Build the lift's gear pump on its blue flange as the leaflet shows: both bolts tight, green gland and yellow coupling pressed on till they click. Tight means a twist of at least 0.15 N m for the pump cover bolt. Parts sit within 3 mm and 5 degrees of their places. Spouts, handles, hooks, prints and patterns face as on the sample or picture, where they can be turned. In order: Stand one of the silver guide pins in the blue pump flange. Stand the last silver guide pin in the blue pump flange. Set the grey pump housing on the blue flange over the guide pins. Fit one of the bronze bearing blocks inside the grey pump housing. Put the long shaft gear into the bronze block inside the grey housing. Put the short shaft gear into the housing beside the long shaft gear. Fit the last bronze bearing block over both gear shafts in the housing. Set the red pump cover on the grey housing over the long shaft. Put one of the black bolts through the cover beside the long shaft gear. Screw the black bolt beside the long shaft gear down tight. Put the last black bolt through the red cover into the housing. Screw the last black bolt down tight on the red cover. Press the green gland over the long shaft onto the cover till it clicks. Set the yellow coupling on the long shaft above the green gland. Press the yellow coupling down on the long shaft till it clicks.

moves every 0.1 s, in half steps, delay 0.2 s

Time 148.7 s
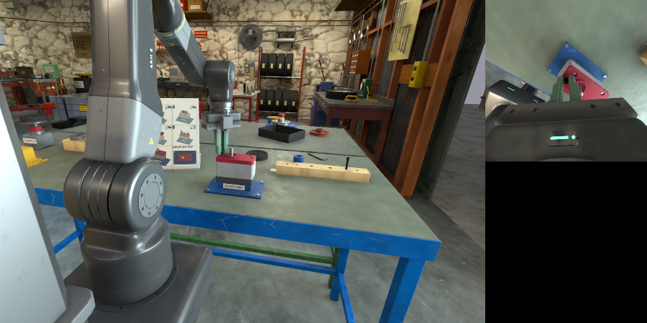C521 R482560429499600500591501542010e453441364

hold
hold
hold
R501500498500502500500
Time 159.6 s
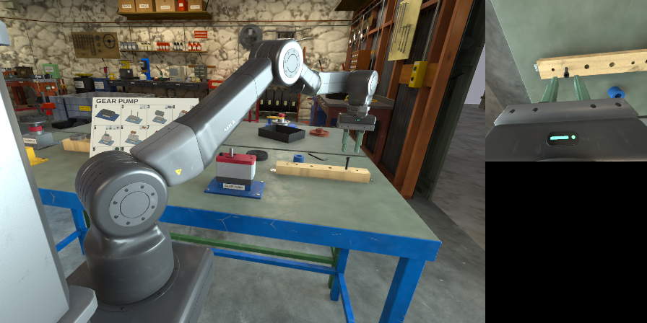C521 R594564454500600500402500519031e517493403

R497516497
hold
hold
R498496499500500500469
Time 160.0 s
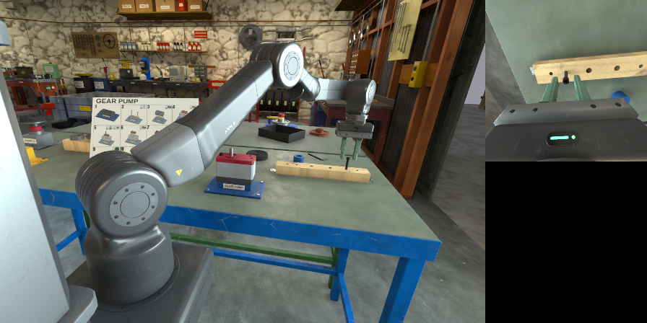C521 R594570454500600500402500519031e517494404

R498498499
hold
hold
hold
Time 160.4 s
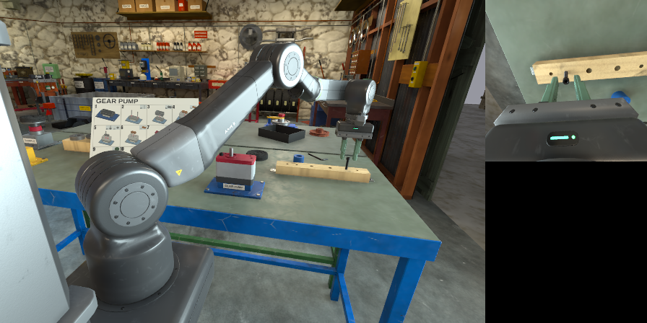C521 R594570454500600500402500519021e517494404

hold
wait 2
R499472497
R497446497500498500500
R489418494500492500500
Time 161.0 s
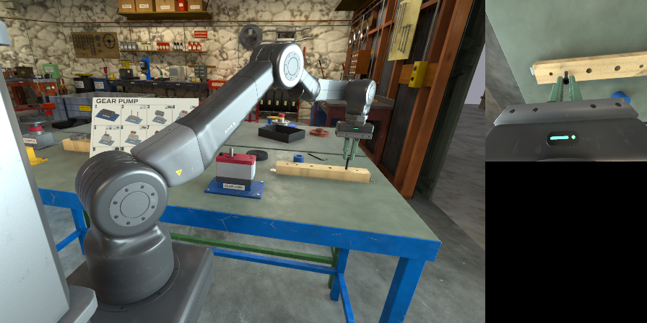C521 R594570454500600500402500519011e517494404

R477410493500484500500
R454422485500464500500
R432450476500442500500
R419468472500432500500
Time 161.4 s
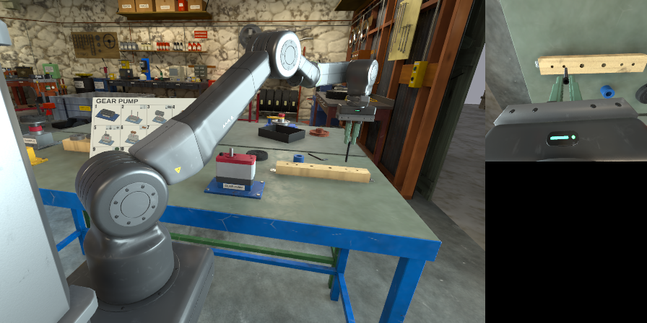C521 R591554453500600500400500509011e514489402

R417478471500430500500
R419484472500430500500
R419486472500430500500
R417484471500430500500
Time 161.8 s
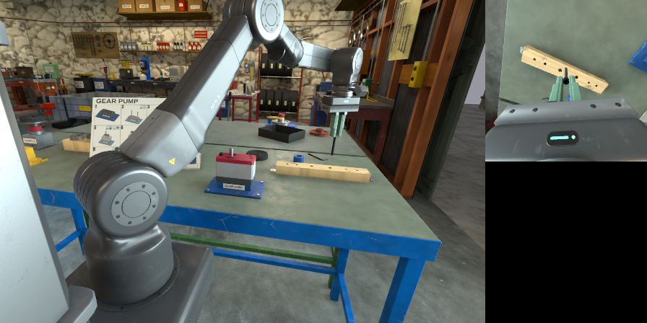C521 R574548447500600500408500461011e502471395

R417484471500430500500
R417484471500430500500
R419484472500430500500
R419484472499430502500
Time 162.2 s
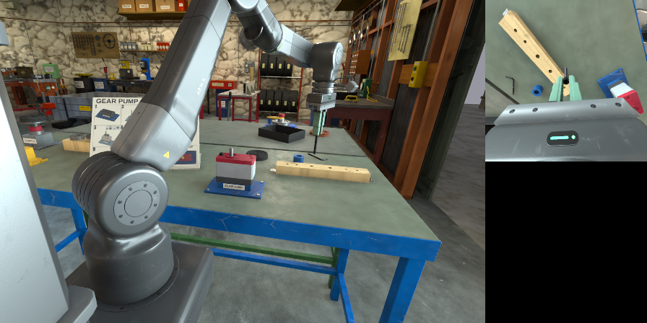C521 R557545441500600500440501420011e490459387

R419484472499430502500
R417484471500430500500
R417484471500430500500
R417484471500430500500
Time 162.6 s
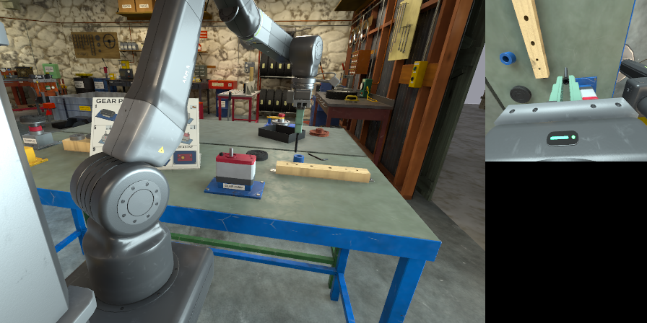C521 R540542436500600500488500401011e478450378

R419484472500430500500
R419484472500430500500
R419484472500430500500
R422490473500434500500
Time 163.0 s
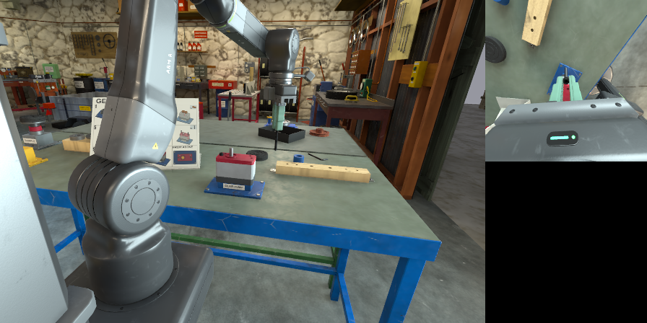C521 R523539430500600500539500408011e467444368

R430500476499440502500
R453518483499458502500
R477530493500480500500
R492524498500494500500
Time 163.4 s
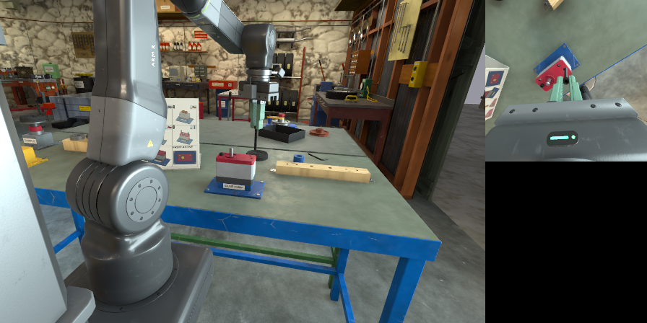C521 R507538425500600500576500435011e458440358

hold
hold
hold
hold
hold
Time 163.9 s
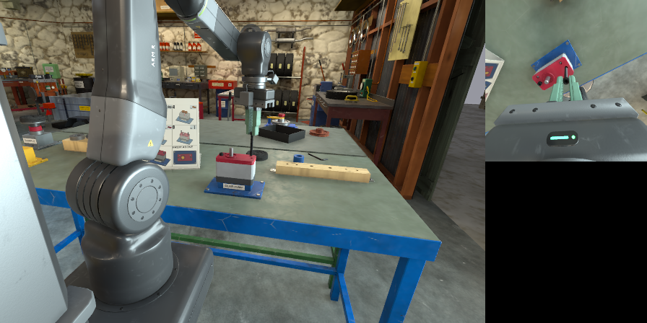C521 R506542424500600500580500439011e457440358

R500500500
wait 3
R501506498
R501514496
R501522498
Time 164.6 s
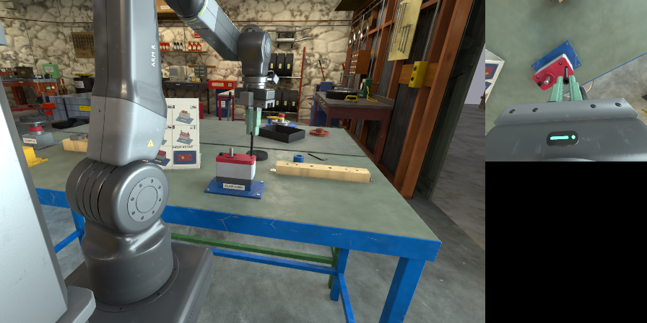C521 R506542424500600500580500439011e457440358

R498526499
R498538499
R499548497
R501550498
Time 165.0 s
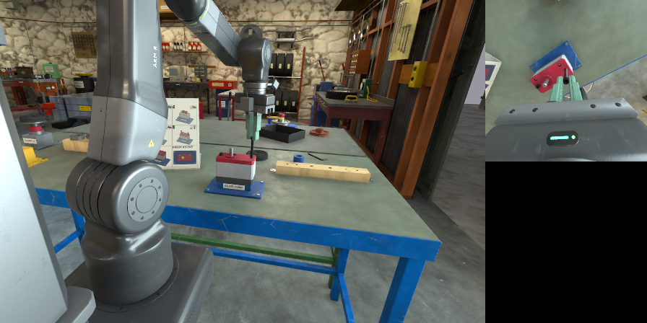C521 R506547424500600500579500439011e458441360

R498544499
R498532499
R498520499
R499508497
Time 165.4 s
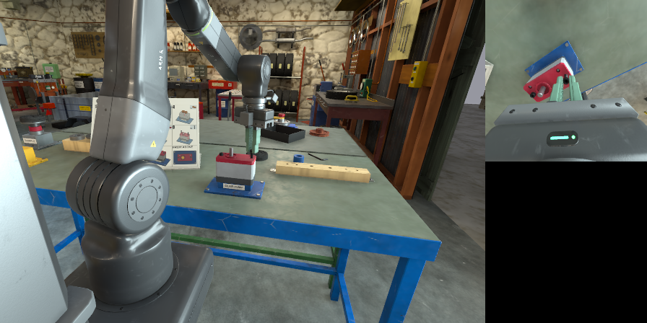C521 R506557424500600500579500439011e461442366

R501504498
hold
hold
R501504498500546500500
R501504498500592500500
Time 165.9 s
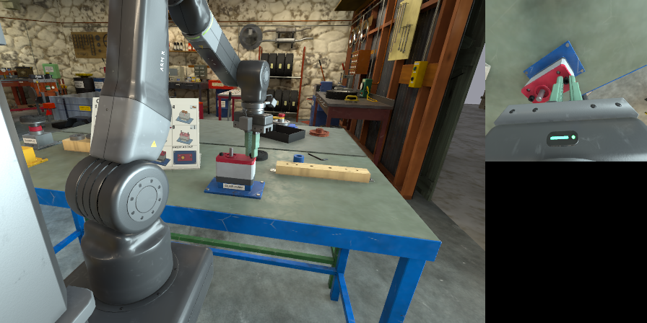C521 R506559424500600500580500439011e461443367

R501504498500612500500
R501504498500614500500
R501502498500614500500
R501502498500614500500
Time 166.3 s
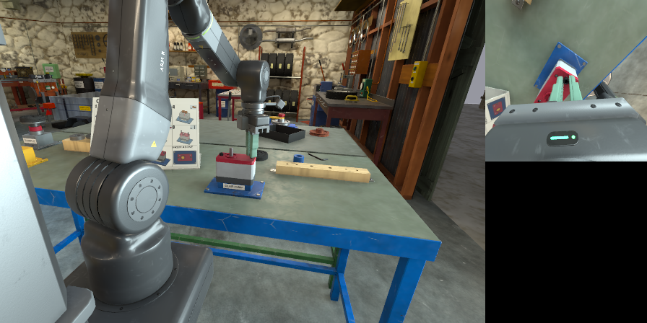C521 R506559424500600500538500408011e461443367

R501502498500616500500
R501502498500616500500
R501502498500614500500
R501502498500614500500
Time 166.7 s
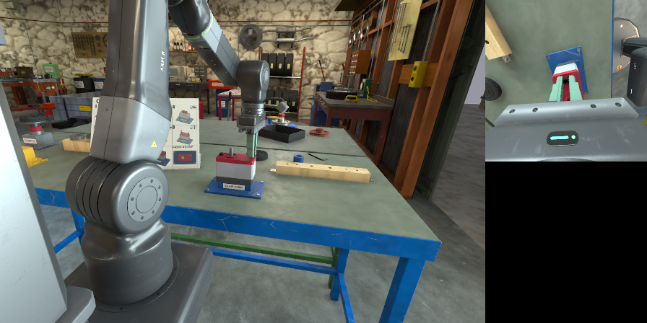C521 R506559424500600500457500410011e461443367

R501502498500614500500
R501502498500614500500
R501502498500614500500
R501502498500616500500
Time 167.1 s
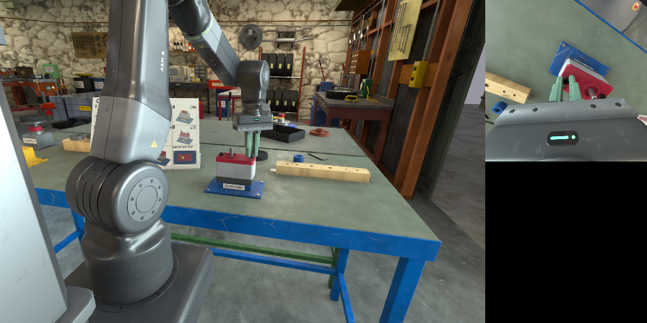C521 R506559424500600500404500471011e461443367

R501502498500616500500
R501502498500614500500
R501502498500614500500
R501502498500614500500
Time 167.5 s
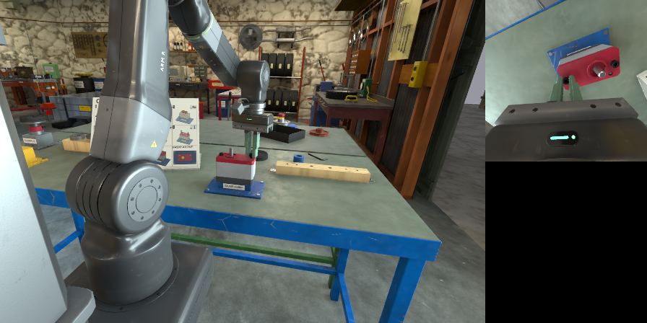C521 R506559424500600500415500552011e461443367

R501502498500614500500
R501502498500616500500
R501502498500616500500
R501502498500614500500
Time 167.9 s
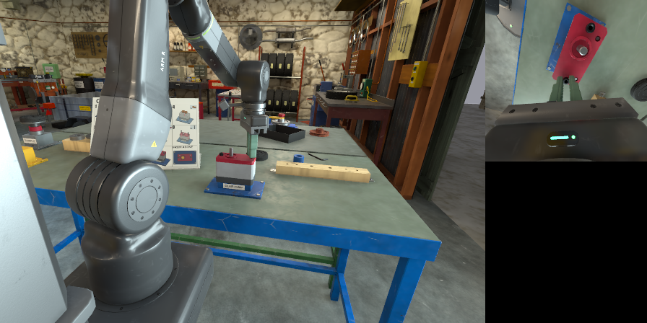C521 R506559424500600500481500598011e461443367

R501502498500614500500
R501502498500614500500
R501502498500614500500
R501502498500614500500
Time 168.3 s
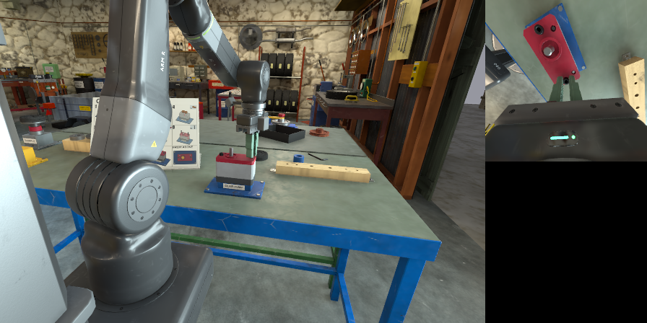C521 R506559424500600500560500580011e461443367

R501502498500616500500
R501502498500608500510
R501502498500568500507
R501500498500526500500
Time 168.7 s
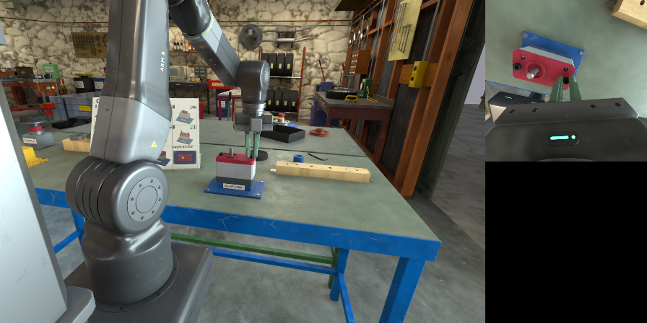C521 R506559424500600500600500509011e461443367

hold
R501500498
hold
hold
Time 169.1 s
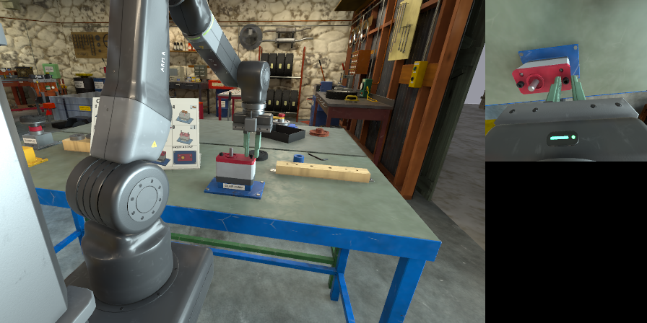C521 R506560424500600500598500479018e462443367

hold
R500498500500454500500
R500498500500408500500
R499500497500388500500
R499500497500386500500
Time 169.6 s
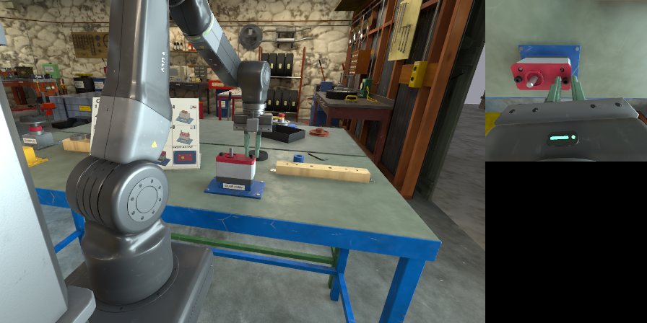C521 R506560424500600500600500501018e462443367

R498498499500386500500
R498498499500388500500
R498498499500388500500
R501500498500386500500
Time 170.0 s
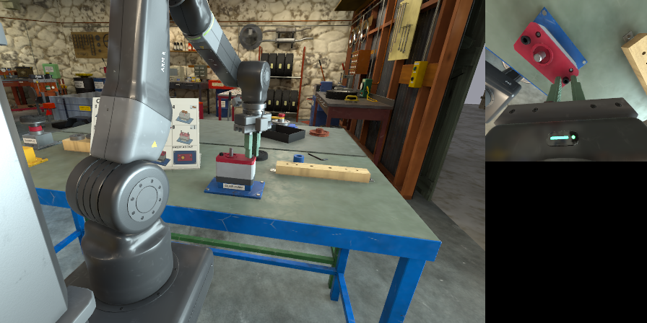C521 R506560424500600500566500575018e462443368

R501500498502386501500
R499500497500388500500
R498498499500388500500
R498498499500386500500
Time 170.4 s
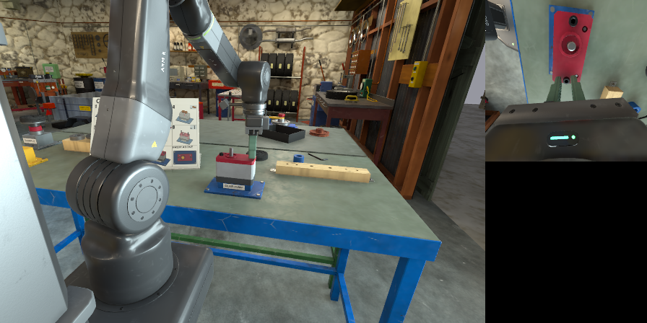C521 R506560424500600500489500599018e462443367

R500498500500386500500
R501498498500386500500
R498498499500388500500
R498500499500388500500
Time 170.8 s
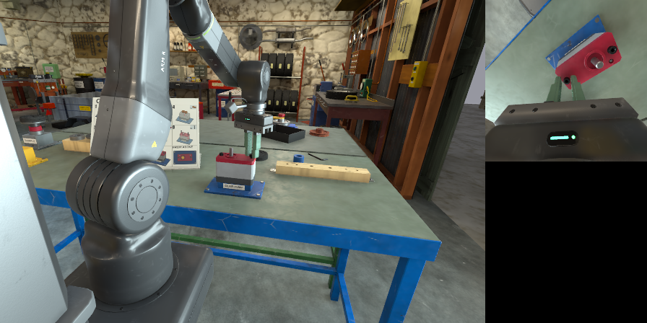C521 R506559424500600500419500559018e461443367

R498500499500386500500
R501498498500386500500
R499498497500388500500
R499498497500388500500
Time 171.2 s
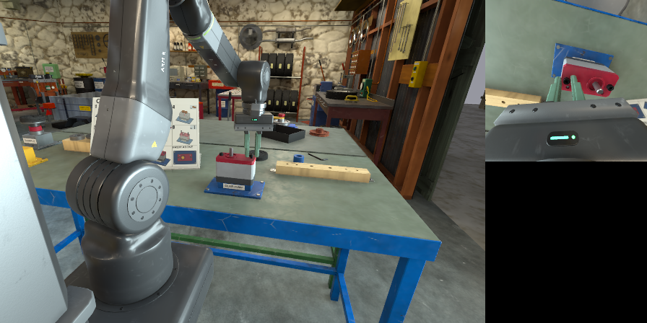C521 R506559424500600500402500479018e462443368

R498500499502386501500
R500498500502386501500
R501498498501386498500
R499498497501388498500
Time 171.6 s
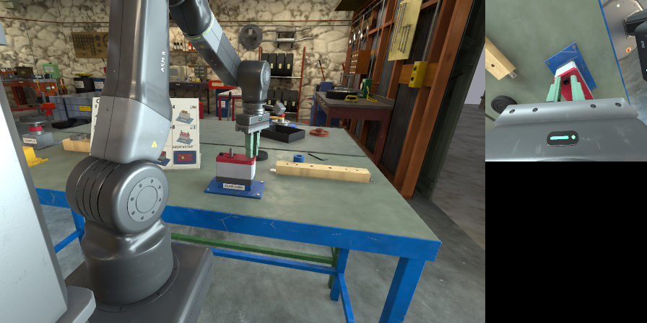C521 R506559424499600500450500414018e462443367

R498500499500388500500
R498498499500386500500
R500498500500386500500
R499498497500394500500
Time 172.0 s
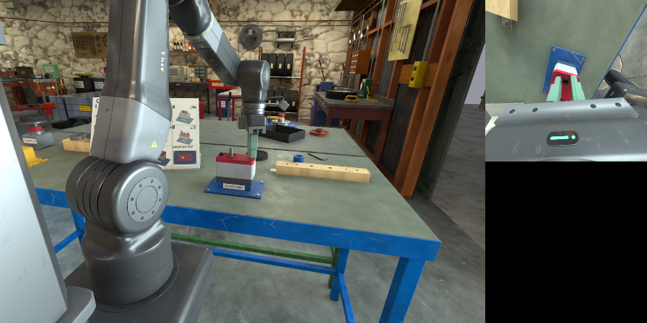C521 R506559424500600500530500405018e461443367

R499500497500434500500
R499500497500476500500
hold
R500498500500500500482
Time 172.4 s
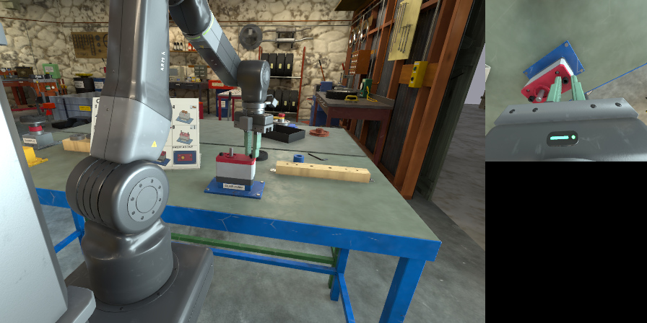C521 R506559424500600500579500439018e461443367

hold
hold
hold
R501500496500508500500
R501500496500546500500
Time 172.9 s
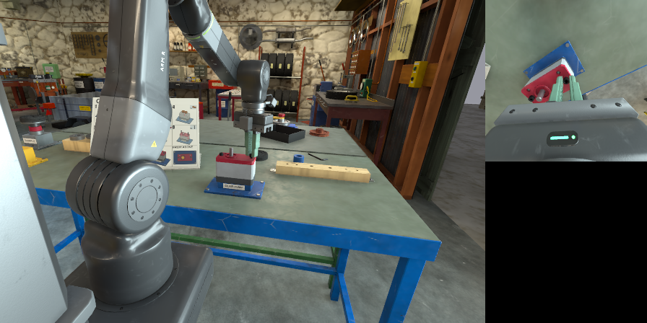C521 R506559424500600500580500440012e461443367

R501500496500588500500
R501500498500610500500
R501500498500614500500
R501500498500614500500
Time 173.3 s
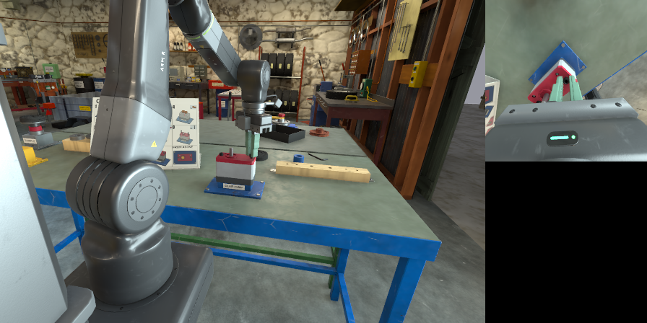C521 R506559424500600500556500417012e461443367

R501500498500614500500
R501500498500614500500
R501500498500614500500
R501500498500614500500
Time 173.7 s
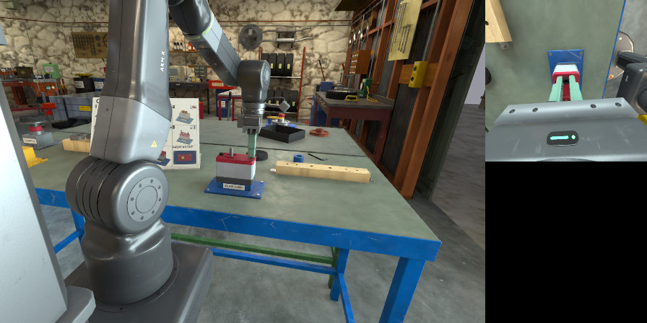C521 R506559424500600500477500403012e461443367

R501500498500614500500
R501500498500614500500
R501500498500614500500
R501498498500614500500
